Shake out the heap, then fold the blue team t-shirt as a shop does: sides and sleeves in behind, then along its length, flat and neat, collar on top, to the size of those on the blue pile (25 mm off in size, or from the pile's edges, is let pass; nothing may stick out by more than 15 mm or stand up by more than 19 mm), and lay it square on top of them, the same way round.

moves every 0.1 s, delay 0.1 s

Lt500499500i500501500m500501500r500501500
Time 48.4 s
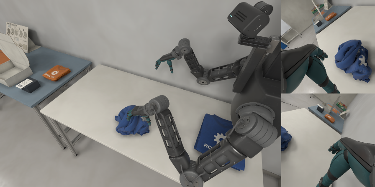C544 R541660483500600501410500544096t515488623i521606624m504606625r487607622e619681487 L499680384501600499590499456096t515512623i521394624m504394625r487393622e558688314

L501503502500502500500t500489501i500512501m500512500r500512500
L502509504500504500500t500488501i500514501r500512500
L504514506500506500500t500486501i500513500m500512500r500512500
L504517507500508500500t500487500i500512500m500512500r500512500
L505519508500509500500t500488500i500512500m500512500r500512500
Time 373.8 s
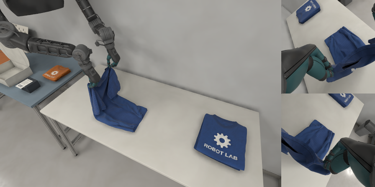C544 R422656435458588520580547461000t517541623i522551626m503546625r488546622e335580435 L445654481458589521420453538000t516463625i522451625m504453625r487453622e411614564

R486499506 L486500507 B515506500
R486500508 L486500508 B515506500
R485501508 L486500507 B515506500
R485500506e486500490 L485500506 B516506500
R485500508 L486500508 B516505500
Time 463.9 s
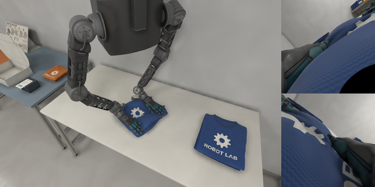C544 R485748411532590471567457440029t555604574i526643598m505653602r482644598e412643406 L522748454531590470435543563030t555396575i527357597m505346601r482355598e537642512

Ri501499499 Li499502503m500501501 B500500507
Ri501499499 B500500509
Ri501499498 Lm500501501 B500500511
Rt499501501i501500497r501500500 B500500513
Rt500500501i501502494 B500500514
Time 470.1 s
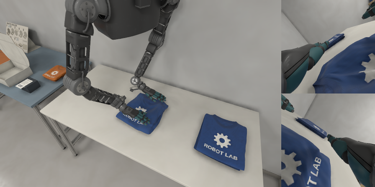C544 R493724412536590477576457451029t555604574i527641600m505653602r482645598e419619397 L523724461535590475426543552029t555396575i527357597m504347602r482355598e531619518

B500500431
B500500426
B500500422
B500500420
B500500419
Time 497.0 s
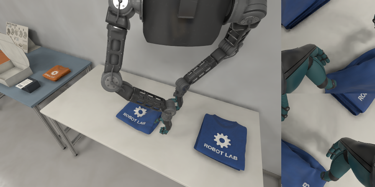C544 R527719402440574529567567467051t515515624i521580625m504581625r487582622e464616397 L553719449440575529433434533055t515488624i521418625m504418625r488417621e628606464

R493509504499500499500m500501500 L494509501500500499500e490505498
R494508504 L495508503499499499500e490504499
R494507504 L495507502499500499500
R495506503500500499500 L495506501500500499500
R496506503 L496506501500500499500
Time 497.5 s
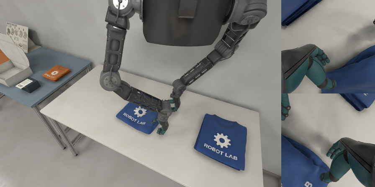C544 R523723404441576528568565467055t515512624i521582626m504582625r487582622e463616398 L550723449442576528432435533055t515488624i521418625m504418625r488417621e623608463

R495505502499500499500 L497505502
R497503501 L499503501
R499501500
hold
L500500500
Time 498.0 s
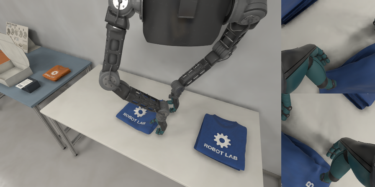C544 R522725405442577528569564467055t515512624i521582626m504582625r487582622e462617399 L549725450442576528431435533055t515488624i521418625m504418625r488417621e621609463

hold
hold
hold
L499500500
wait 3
R500501500t500505500i500495500m500495500r500495500 L500501500t500495500i500505500m500505500r500505500
R499502500t500509500m500498500 L499502501
R499503501t500504500m500496500 L499504501t500497500i500502500m500501500r500504500
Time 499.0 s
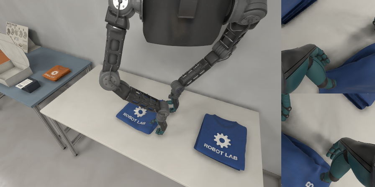C544 R522726405442577528569564467047t515516624i521578626m504579625r487579622e462617399 L548726450442576528431436533048t515485624i521422625m504422625r488421621e621609463

R498504501t501511498i500493499m500496499 L498504501t501486498i500507499m500503499
R499504501t500499500i500499500m500498500 L498504500t500495500i500503500m500502500
R499504501i500501500 L498504500t500488498i500508499m500505499
R499505501 L499505501t499507501i500497501m500499501
R498505501 L498504501
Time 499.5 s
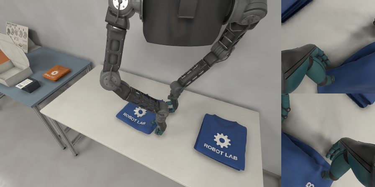C544 R521728405442577528569564467043t515518624i521576625m504577625r487578622e463617400 L547728450442576528431435533033t515475623i521428625m504425625r488422622e619610462

R499503501t500499500 L498503501i500495500
R499502501 L499503500
R500502500
hold
hold
Lm500497500
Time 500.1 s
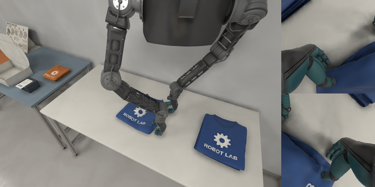C544 R521729405442577527569564466044t515517624i521576625m504575625r487577622e463617400 L547729450443577528431436533044t515483624i521424625m504425625r488422622e618610462

Rt500505500i500495500m500496501r500495500 Lt500494500i500505500m500504500r500505500
R499502500m500496500 L499503501i500509500
R498503500t500505500i500495500m500495500r500495500 L499504501i500504500m500504500r500505500
R499503501t500504500i500495500m500495500r500494500 L499504501t500496500i500504500m500503500r500505500
R497503501t500504500 L497504502t501500500i500499500m500499501r500505500
R496503502t500504499m500500501 L495503503t501491498i500505499m500500501r500507500
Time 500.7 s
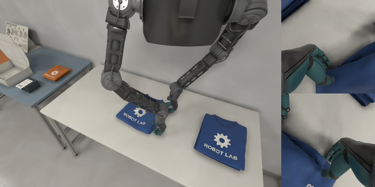C544 R521730405442577527569564466030t515523624i521569625m504567625r487570622e464618401 L547730450443577528431436534029t515476624i521431625m504434624r488430622e617611461

R494502503t501513497i500493498m500498499 L494503503t502479494i500512497m500502499r500506500
R494502503t502521494i500488497m500496499r500494500 L494503503t503472491i500516496m500505499
R494502503t500498501i500501501m500502501r500500499 L494502503t501486496i500509498m500502500r500503500
R496501502t499490503i500506502m500505502r500501500 L496501502t500499500i500502500r500504500
R496500502m500507502r500503500 L498500501t499503502i500501501m500499502r500504500
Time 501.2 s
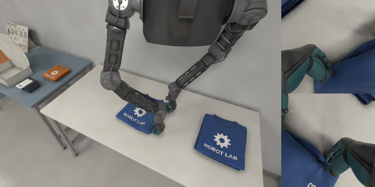C544 R519730406442577527569564466018t516531624i521565625m504563624r487567621e462617401 L545731452442577528431436533002t517457620i521441623m504440623r488438622e614611461

L498500501t499506503i500500501r500503500
Rm500506502 Lt499506503r500503500
Lm500500501r500503500
Rm500506502 Lt500503501i500500501r500503500
hold
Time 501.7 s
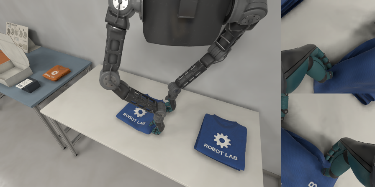C544 R518730406443577527569564466025t515526625i521567626m504566625r487568622e462617402 L544731452442577528431436533009t515464623i521441625m504440625r488443622e614611461

Rm500506501 Lt500502501r500502500
hold
Rm500507501
Lm500500501r500501500
hold
Lm500501500
Rm499507502 Lr500501500
hold
hold
hold
Rm500508503
hold
Rm500508502
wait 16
Rm500509501
hold
hold
hold
hold
hold
Rm500509503
hold
hold
hold
hold
hold
hold
Rm500508502
hold
hold
L500500501
L499499501500500501500t500502500i500499500m500498500r500497500
L497499502501500501500t500506500i500494500m500494500r500491500
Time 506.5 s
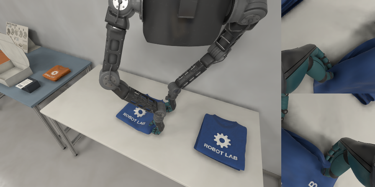C544 R518730406443577527569563466026t515526625i521567626m504567626r487568622e461617402 L544731452442576528431435533010t515466624i521441625m504441625r488446622e614611461

L497499502501500502500t500509500i500491500m500491500r500487500
Rm499508502 L497498501i500492500m500491500r500488500
L498499501m500492501
R499502501500500499500 L498500501500500499500t500502500i500497500m499493501
R498502501499500497500 L499501501498500496500m499493501
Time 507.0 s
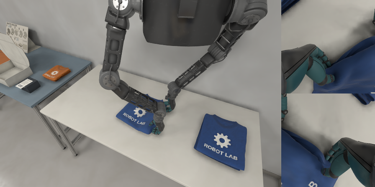C544 R518730406443577527570563466026t515526625i521567626m504567626r487568622e461617402 L543729453441575529433434533027t515475624i521432625m504433624r488431622e614611462

R498502500498500496500 L499502501497500494500m499494501
R498502500498500495500m500508501 L499502502497500493500i500499501m500494502
R498502500498500494500 L500503502497499492500
R498502501497500494500e490497501 L499502502496499492500m500495502
R498502501497500495500 L499502502497500493500
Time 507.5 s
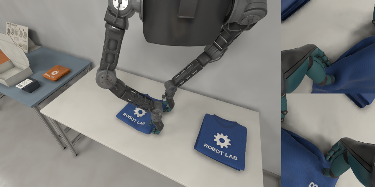C544 R518731407449583524575556464026t515526625i521567626m504568625r487568622e457616403 L542730453448582525426443535029t515475624i521432625m504431625r488430622e609611463

R499501501498500496500 L499502502497500495500
R499501500499500497500m500506502 L500502501498500497500
R500501500 Li500497500
hold
Rm500505502
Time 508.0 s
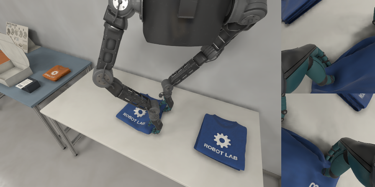C544 R517731407455587521578550462026t515526625i521567626m504568625r487568622e454616404 L541730453455587521422450538030t515475624i521431625m504430625r488430622e604611463

Li500497501
Rm500504502 Li500497501m500496502
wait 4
Rm500504502 Li500496500
Ri500501499
hold
Ri500501500
Ri500500501m499504502 Li500499501
hold
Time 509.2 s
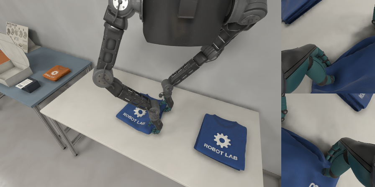C544 R517731407455587521578550462026t515526625i521567626m504568626r487568622e454616404 L541730453455587521422450538030t515475624i521430626m504431626r488430622e604611463

hold
Rm500504501
Li500499500
hold
hold
Lm500495501
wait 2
Li500499500
hold
Rm500503501
Ri500500499
Li500500501
hold
Ri500500501
hold
Li500499499
hold
Ri500501500
hold
Rm500503501
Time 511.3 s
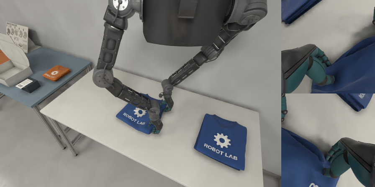C544 R517731407455587521578550462027t515526625i521567625m504568625r487568622e454616404 L542730453455587521422450538030t515475624i521430625m504431625r488430622e604611463

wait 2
Rm500503501 Lm500495502
Rm500503500
hold
Ri500501500
hold
Ri500502500
Rm500502501
hold
Rm500501501
hold
Lm499495502
hold
Rm500501501
hold
Rt500506500i500497501m500496501r500495500 Lt500496500i500504500m500503501r500505500
R500502500i500496500m500495500 L501503501m500504500
R499503500t500506500i500495500m500494500r500495500 L500504501t500496500i500504500m500505500r500505500
R499503501t500505500i500494500m500494500r500495500 L499503501t500496500i500504500m500505500r500506500
Rt500505500m500495500r500495500 L499503501t500496500i500503500m500504500
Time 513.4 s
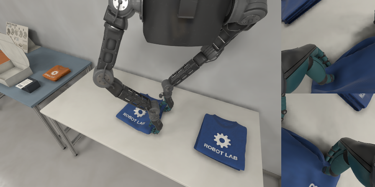C544 R517731407455587521578550462016t515531625i521563625m504562625r487563622e454616404 L542731453455587521422450538022t515472624i521435625m504436625r488435622e604611463

R498502501t500506500i500495500m500494500r500495500 L499503501t500496500i500503500m500504500r500506500
R498502501t500506500i500494500m500494500r500495500 L499503501t500496500i500503501m500504501r500506500
R498502501t500507500i500494500m500494500r500495500 L498503501t500495500m500504501r500506500
R498502501t500508499i500494499m500494499r500494500 Lt500495500i500503501m500504501r500506500
Rt500509499i500494499m500494499r500494500 L499503501t500494499i500504500m500505500r500506500
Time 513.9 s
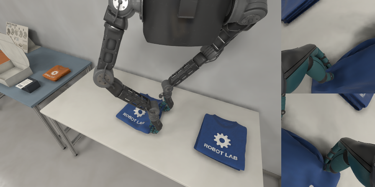C544 R517732407455587521578550462000t515538626i521554626m504553626r487554622e454616404 L542732453455587521422450538009t515468625i521443625m504445625r487445622e603611462

Rt500508499i500494499m500494500r500494500 Lt500493499i500504500m500505500r500506499
R499501501t500503499m500496500 L499502500t500493499i500504500m500505500r500505499
Rt501515495i499492497m500495498 Lt500498499i500504500m500505500
Rt503531488i498485493m501492495 Li500505500
Rt505542479i497479489m502488493 Lt500497499i500505499m500504499
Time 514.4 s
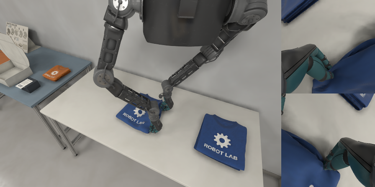C544 R517732407455587521578550462000t515541626i521549625m504548626r487548622e454616404 L542732453455587522422450538004t515467625i521447626m504450626r487452621e603611462

Rt507542478i497478489m502488493 Lt500494499i500502499m500502499
L499501500t502479494i499508496m501506497
Ri496478488 Lt504465486i499516493m502510495
R499501500 Lt505459479i498521489m502512492
hold
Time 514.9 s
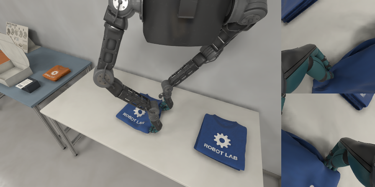C544 R517732407455587521578550462000t513551623i522548625m503547626r487547622e454616404 L541732453455586522422450538001t515467625i518450625m507451626r487453621e603611462

hold
Lm502513493
Lt505460479i498521489
Rt507532481i496480489m503489493
R501500499501500501500t505517491i498491495m502498497r500507501
R503499498t503490500i500510501m500513500r499516501 Li498522489
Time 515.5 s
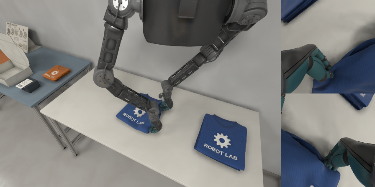C544 R517733407455587522578550462000t513552623i522548625m502547625r487548622e454616404 L541732453455586522422450538000t515466625i520450625m502451626r487453621e603611462

R505498497501500501500t502476502i500519501m501522501r499523500
R506497497501500502500t502471503i500520501m500520501r501517499 Lt505459479
R506497497t502474503i500520500m500511500r500511499
R506498497501500502500i498520499m501512500r501505499
R505497497501500503500i498518500m501511501r500502500
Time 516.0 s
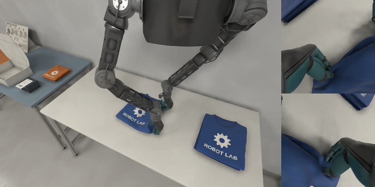C544 R519731406452585523576553463027t515524625i522566624m503567624r487572622e457616403 L541732454455586522422450538000t515466625i521451625m502452626r487453621e603611462

R506496496501500503500i498516501m501510501
R504495497501500503500m501506501
R503495497502500504500
R503495498502500504500t500507499i501501501m500499500r500498500
R503495498501500503500t501516497i501491500m499495499
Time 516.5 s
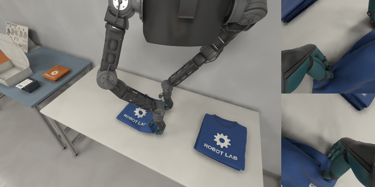C544 R521728405447581525573558465044t515521625i519582624m505577625r487573622e460617401 L541732454455586522422450538000t515466625i521451625m502452626r487453621e603611462

R501495500501500503500t502525493i501483499m499492498
R501495499501500502500t500493501i501496501m500497501r500501500
Rt499494502i500501501m500501501r500498500
Rt499483503i500503501m500501501r500501500
hold
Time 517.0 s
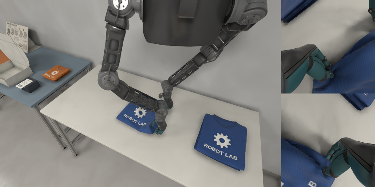C544 R522726405445579527571561466029t515529624i521573625m504573625r487571622e461616400 L541732454455586522422450538000t515466625i521451625m502452626r487453621e603611462

hold
R502500499t500492500i500505500m500506500r500507500
R504499498500500501500t500492500i500507500m500507500r500507500
R505498497501500501500
R505498497501500501500i500502500
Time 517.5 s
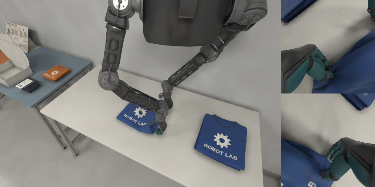C544 R522726404444579527571562466045t515517624i521577625m504577625r487578622e461617400 L541732454455586522422450538000t515466625i521451625m502452626r487453621e603611462

R504497497
R504495498
R503493498
R501492499
R500492500499500499500
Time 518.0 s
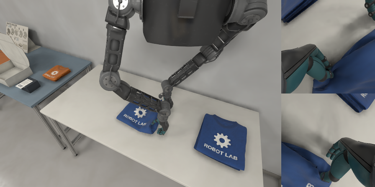C544 R525723403444578527570563466050t515514624i521579625m504579625r487579622e462616398 L541732454455586522422450538000t515466625i521451625m502452626r487453621e603611462

R499494500
R500496500
hold
R500500500
hold
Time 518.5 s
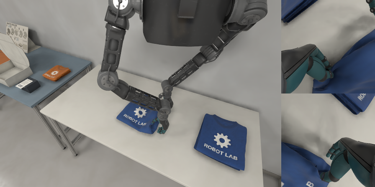C544 R525721403444579527571562465050t515514624i521579625m504579625r487579622e460616398 L541732454455586522422450538000t515466625i521451625m502452626r487453621e603611462

Rt500502500r500499500
R498498500500504499500t500506500i500497500m500498500
R496496499499508499500t500501500i500499500m500499500
R494495499498510499500t500506500i500496500m500498500r500499500
R494495499498511498500t500499500i501500500m500499500e487497503
R493494498499512498500t500498500
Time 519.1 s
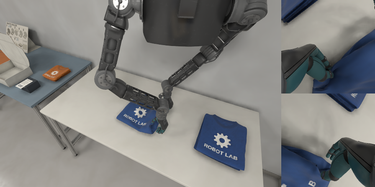C544 R523719403450581532567559455042t515519624i521576626m504577625r487578622e456615400 L541732454455586522422450538000t515466625i521451625m502452626r487453621e603611462

R492494498499512498500i500501500
R492495499498513498500
R492495499498514498500
R492494499498515498500
R491494499498515498500
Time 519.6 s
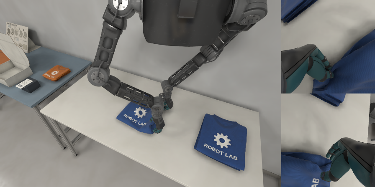C544 R520717403461583540557556440046t515516624i521577625m504577625r487578622e449614403 L541732454455586522422450538000t515466625i521451625m502452626r487453621e603611462

R490495500498515498500
R490496499498516498500
R489497499498517498500
R488498500497517498500e487495512
R487500500497517499500
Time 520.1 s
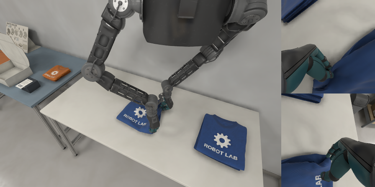C544 R514714403479586546536550421046t515516624i521577625m504577625r487578622e440611412 L541732454455586522422450538000t515466625i521451625m502452626r487453621e603611462

R487501500497517500500
R487502501496518500500
R487503501496518500500
R487503501496518499500
R488504500496518500500
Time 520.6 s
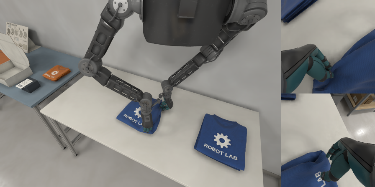C544 R508715403494590544509544411046t515516624i521577625m504577625r487578622e435609420 L541732453455586522422450538000t515466625i521451625m502452626r487453621e603611462

R488505501497518500500
R489506501497518500500e498499511
R489506501496518500500
R491506501496517500500
R493506501498513500500
